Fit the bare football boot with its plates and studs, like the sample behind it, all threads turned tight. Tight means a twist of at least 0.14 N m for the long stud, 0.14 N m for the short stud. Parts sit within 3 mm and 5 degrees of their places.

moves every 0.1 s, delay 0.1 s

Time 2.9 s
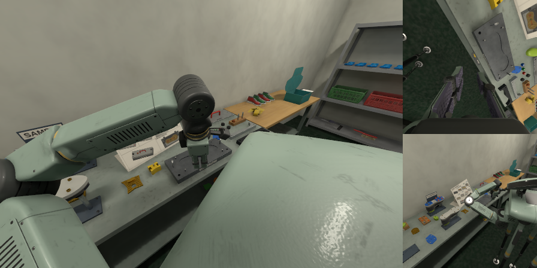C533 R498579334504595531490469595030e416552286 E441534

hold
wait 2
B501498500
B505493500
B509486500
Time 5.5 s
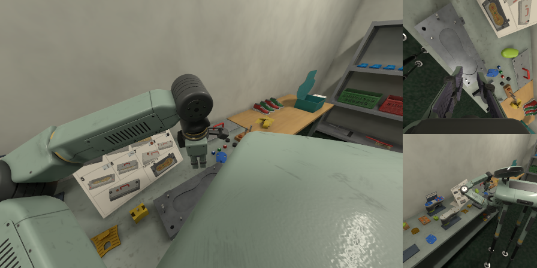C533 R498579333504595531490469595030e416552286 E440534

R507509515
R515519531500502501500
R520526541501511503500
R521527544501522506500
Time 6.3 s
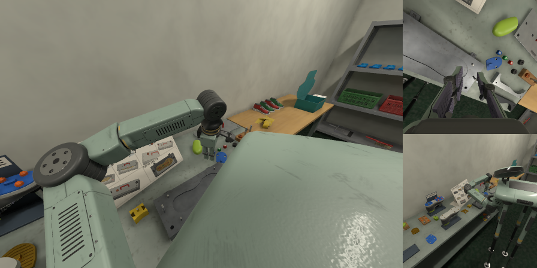C533 R511596361504597525538475589030e429558303 E440534

R521529545489537509500
R522528545489538508500
R522528544490539506500
R522529544492539504500
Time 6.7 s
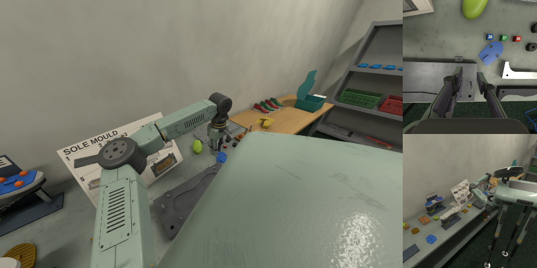C533 R520608380502600506581495558030e448565318 E440534

R520532540496536502500
R517534534499534501500
R511530522501527500500
R505523510502519500500
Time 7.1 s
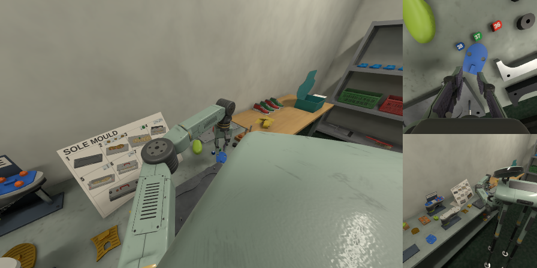C533 R528623396500600499600500507030e472573327 E440534

R501514503501511500500
R500507501501505500500
R500502501
hold
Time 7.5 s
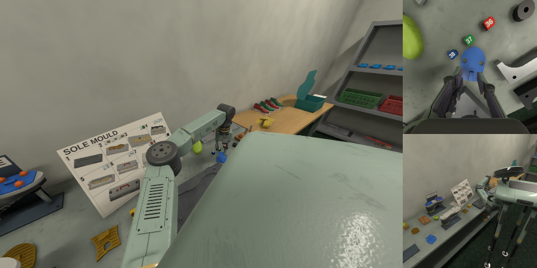C533 R528627397500600500600500497030e472575327 E440534

hold
R501508495500506500500
R502516490500512500500
R501518490499512500500
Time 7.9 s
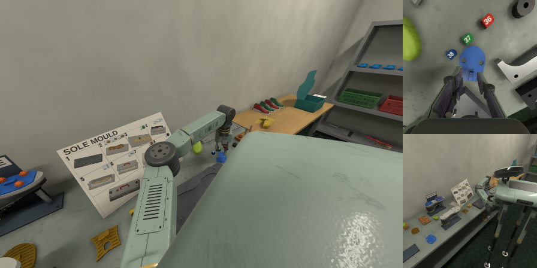C533 R528629396500600500600500492030e471575327 E440534

R501514493499508500500
R500509496500504500500
hold
R500502500
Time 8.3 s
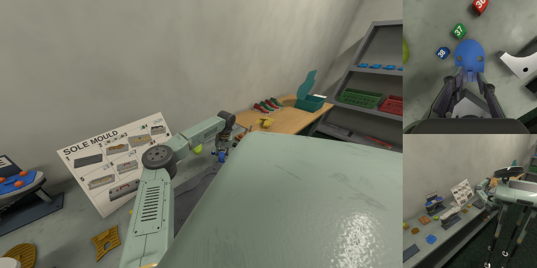C533 R528634393500600500598500481030e468578326 E440534

hold
R501500500500500500470
R500500500
hold
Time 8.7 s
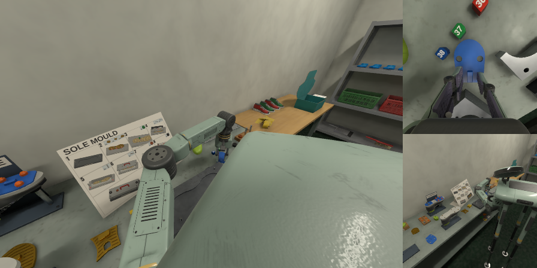C533 R529634393500600500598500481029e468579326 E440534

hold
hold
hold
hold
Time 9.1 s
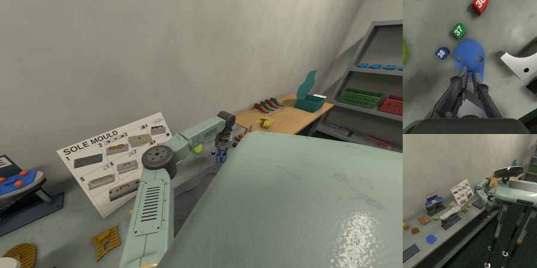C533 R528634393500600500598500482011e468579326 E440534

hold
hold
hold
R500481500
R500462499501498499500
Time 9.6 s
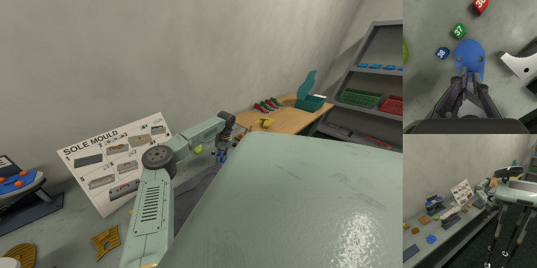C533 R528634393500600500598500482011e468579326 E440534

R498449497506491497500
R495448495511484496500
R490447490514478494500e464478487
R486448485514474492500
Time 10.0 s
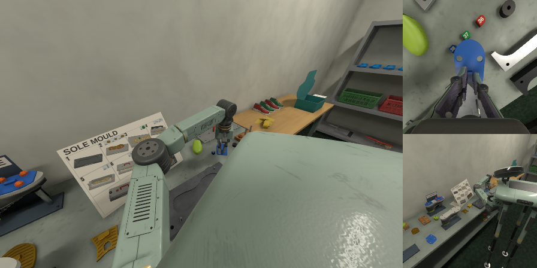C533 R527613392503599512600497498011e458567322 E440534

R481454479513473490500
R477458473512473490500
R473466468507474491500
R470471464502474492500
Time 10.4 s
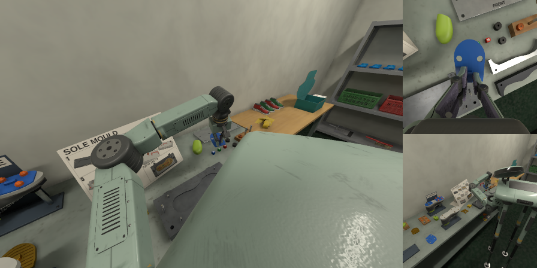C533 R519594382507594533592481534011e439559312 E440534

R468478462498475492500e469493476
R467482461497475493500
R466485459496474493500
R466487458496474493500
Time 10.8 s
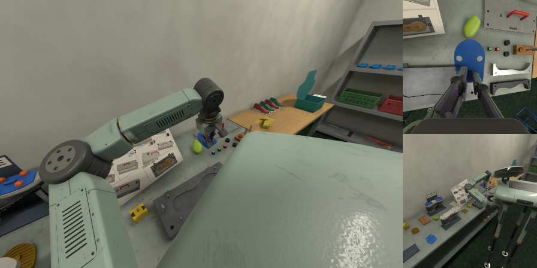C533 R507585367506593535574472561011e429557303 E440534

R465489458496474493500
R464490457496474494500
R464491457497474494500e474499464
R464492457497473494500e475498460
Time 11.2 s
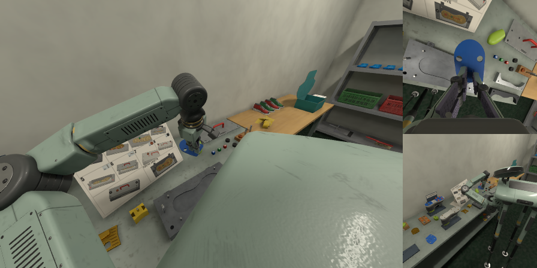C533 R493580349502594534543469585011e417554289 E440534

R464494457497473495500e477484447
R464495457497474495500e480482442
R464494457498474496500
R464494458498473497500
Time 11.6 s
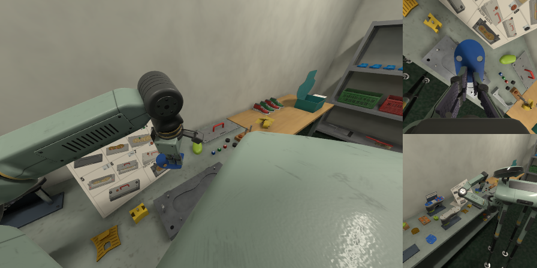C533 R478577331497595531505469595011e407550267 E440534

R464494457498473498500
R464494457499473499500
R465494459500474498500e499492434
R468495463501476497500e503495434
